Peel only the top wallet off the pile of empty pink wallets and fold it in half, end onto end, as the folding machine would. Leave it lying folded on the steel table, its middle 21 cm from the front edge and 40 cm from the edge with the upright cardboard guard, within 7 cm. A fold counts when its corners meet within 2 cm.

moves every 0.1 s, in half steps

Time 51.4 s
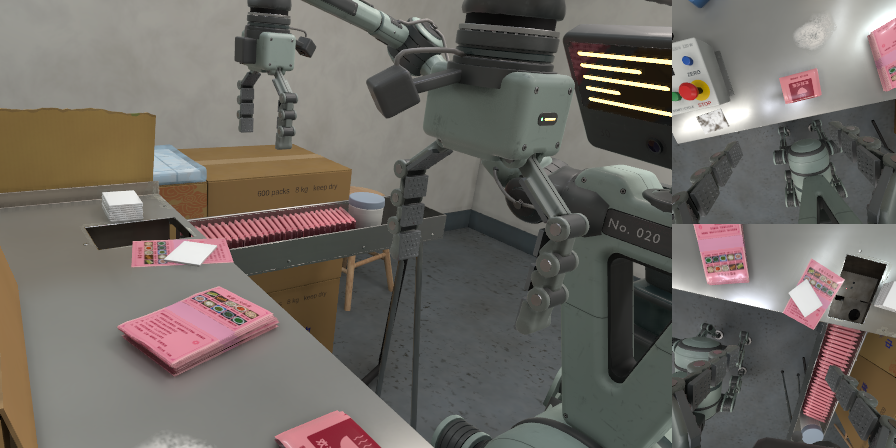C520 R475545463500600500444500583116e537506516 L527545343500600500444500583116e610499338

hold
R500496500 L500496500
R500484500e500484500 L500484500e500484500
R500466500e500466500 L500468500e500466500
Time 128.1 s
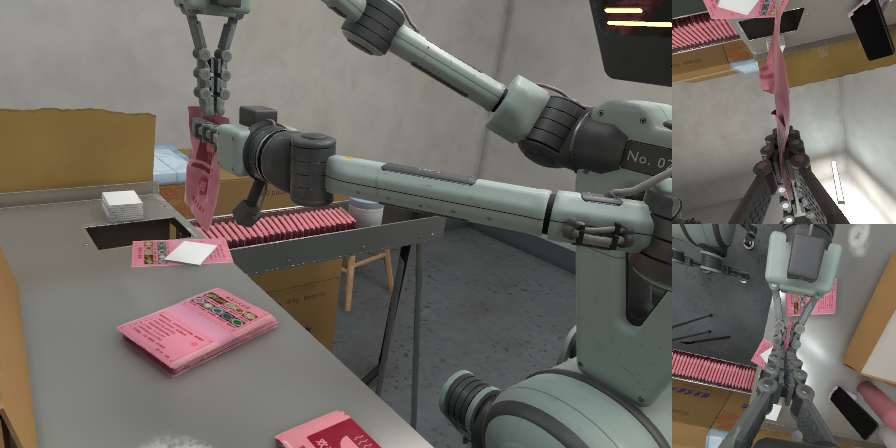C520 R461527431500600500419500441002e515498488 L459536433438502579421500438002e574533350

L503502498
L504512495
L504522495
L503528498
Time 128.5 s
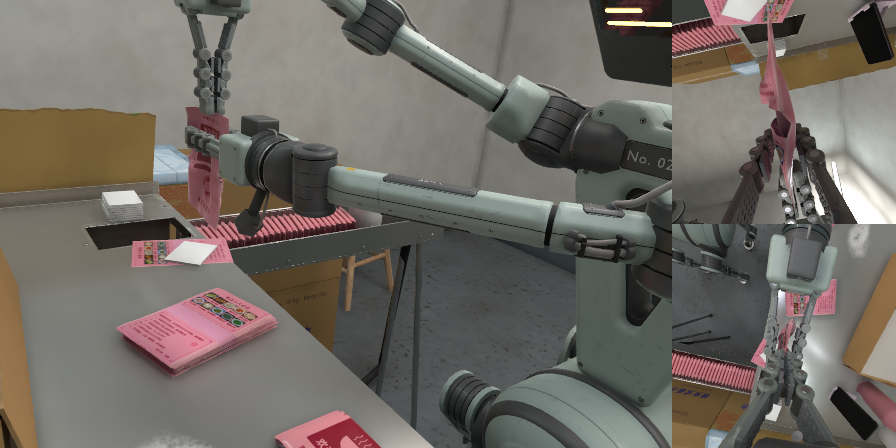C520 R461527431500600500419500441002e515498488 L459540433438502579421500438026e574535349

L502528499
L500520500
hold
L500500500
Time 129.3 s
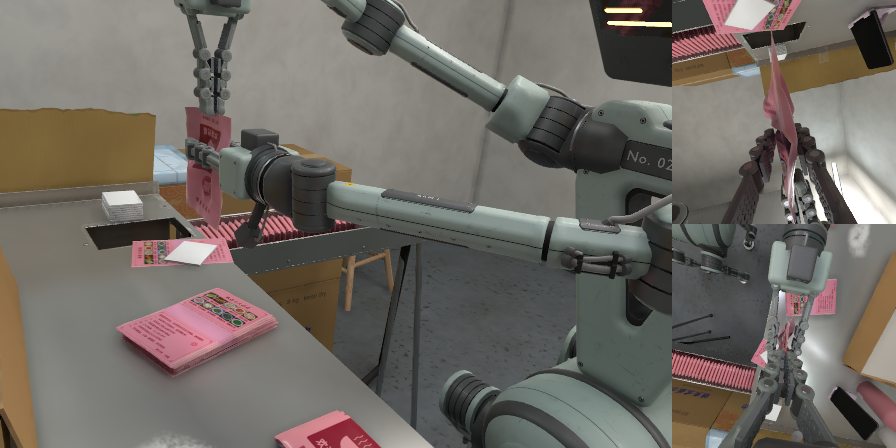C520 R461527431500600500419500441002e515498488 L459543433438502579421500438026e574538349

L483500521500500500474
L488500517
hold
hold
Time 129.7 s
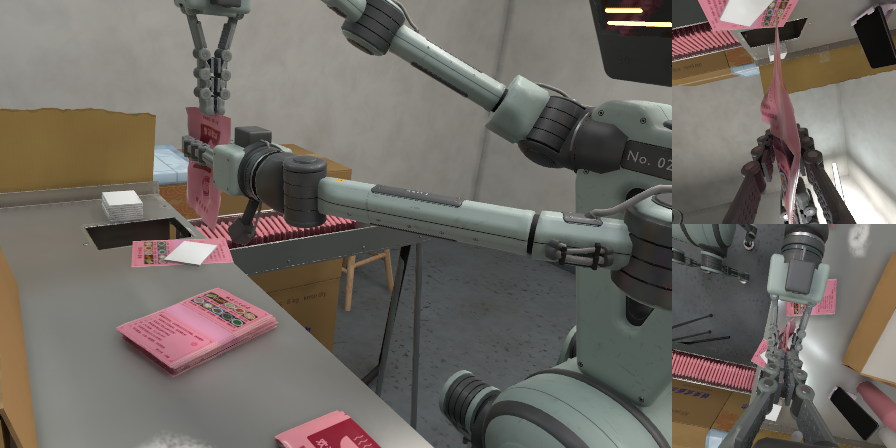C520 R461527431500600500419500441002e515498488 L457543435438502579421500438018e573538353

hold
hold
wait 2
L500500500500500500540
L500500500500500500540
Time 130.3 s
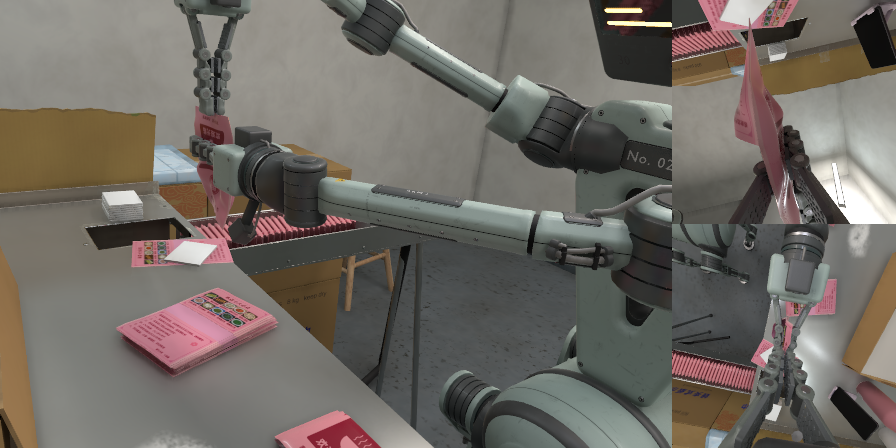C520 R461527431500600500419500441002e515498488 L457543435438502579421500438002e573538353

L500500500500500500540
L500500500500500500540
L501500502500500500540
hold
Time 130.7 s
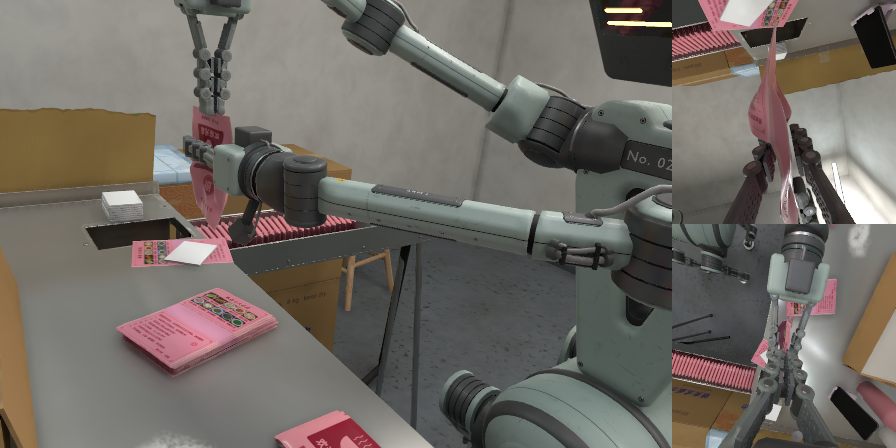C520 R461527431500600500419500441002e515498488 L457543436438502579421500438026e573538353

hold
hold
L500506500
L500526500
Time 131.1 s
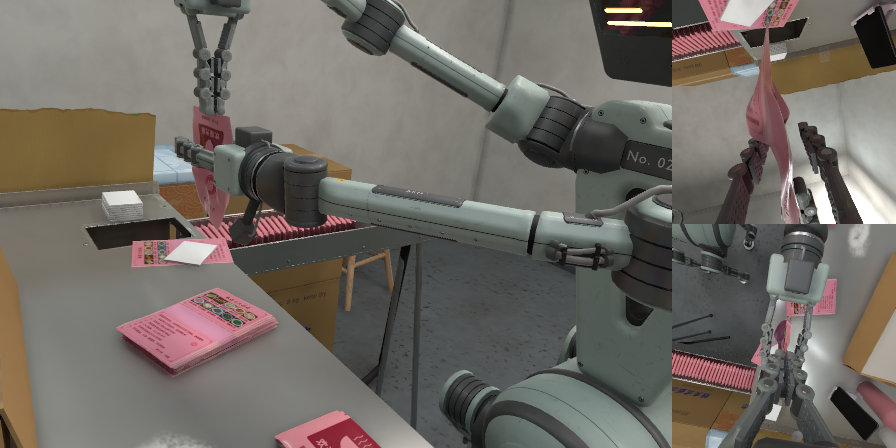C520 R461527431500600500419500441002e515498488 L457543436438502579421500438044e573538353

L500544500e502526503
L500532500e500516503
L500512500
hold
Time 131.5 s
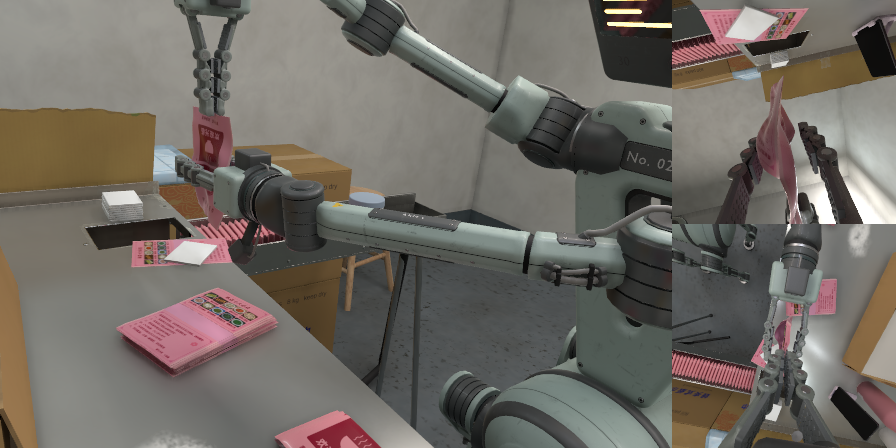C520 R461527431500600500419500441002e515498488 L457550436438502579421500438044e573542353

L499498498500500500460
L499498498500500500460
L500500500500500500460
hold
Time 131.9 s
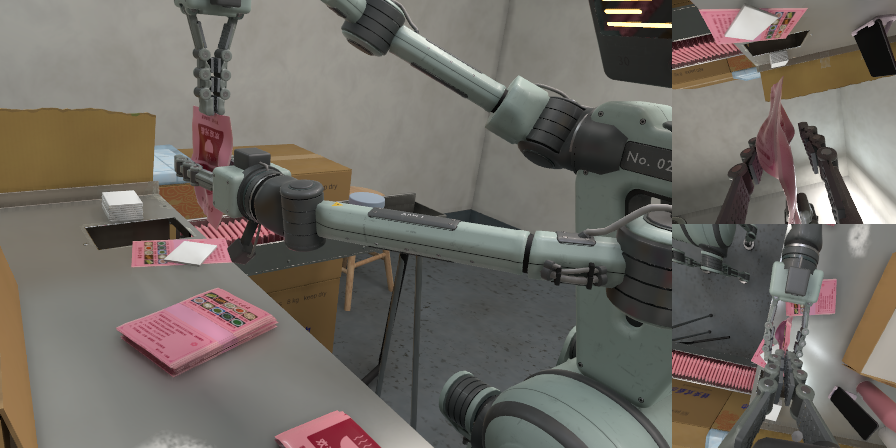C520 R461527431500600500419500441002e515498488 L457550435438502579421500438042e573542353

L500500500500500500460
L500500500500500500467
hold
hold
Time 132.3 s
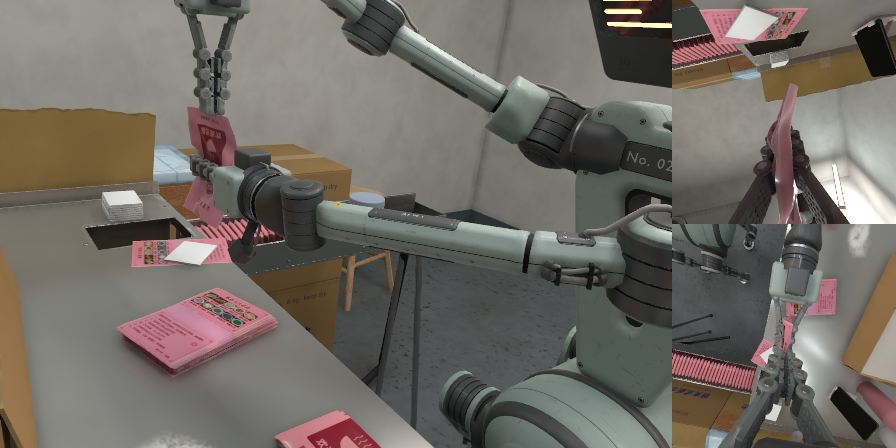C520 R461527431500600500419500441002e515498488 L457550436438502579421500438002e573542353

hold
hold
L500500500500500500540
L500500500500500500540
L500500500500500500540
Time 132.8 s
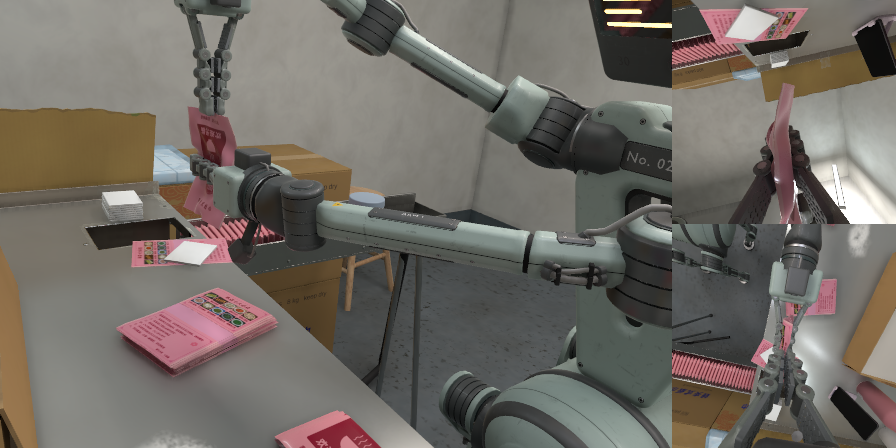C520 R461527431500600500419500441002e515498488 L457550436438502579421500438004e573542353

L500500500500500500540
hold
hold
hold
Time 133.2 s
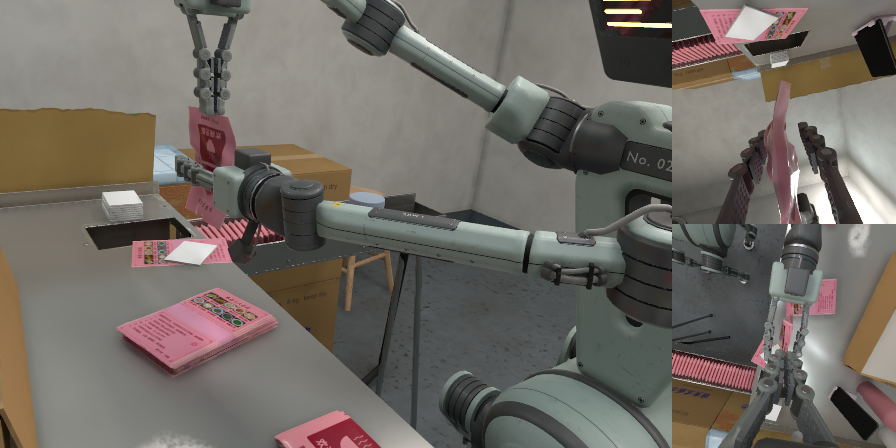C520 R461527431500600500419500441002e515498488 L457550436438502579421500438044e573542353

hold
L499504498500500500492
L499522498
L499540498
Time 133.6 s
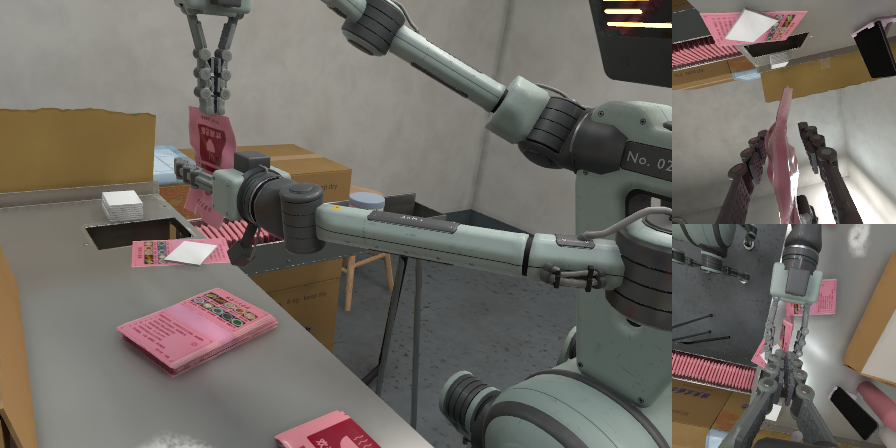C520 R461527431500600500419500441002e515498488 L457552435438502579421500438044e573543353

L497530500
L497512500
hold
L501500502500500500464
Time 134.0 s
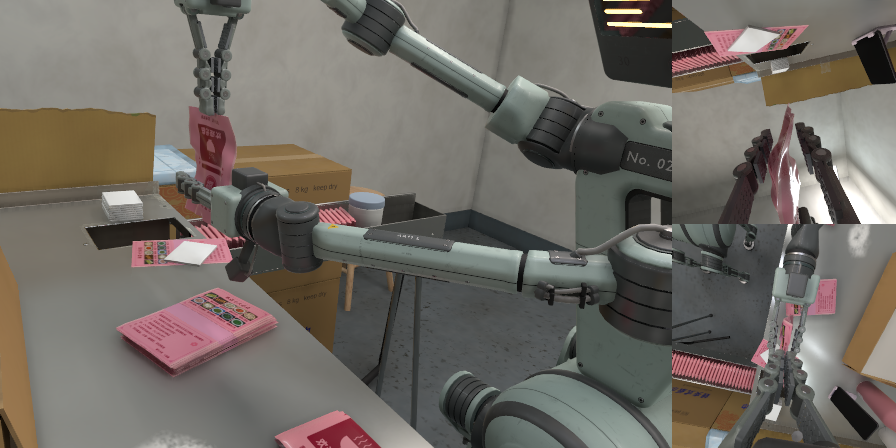C520 R461527431500600500419500441002e515498488 L457556435438501579421500438036e573546355

hold
hold
hold
hold
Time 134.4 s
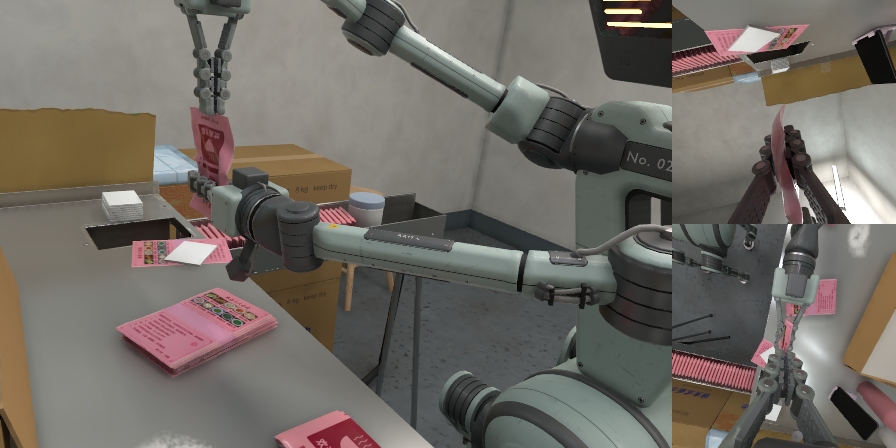C520 R461527431500600500419500441002e515498488 L457556435438501579421500438002e573546355

hold
L502500499500500500534
hold
hold
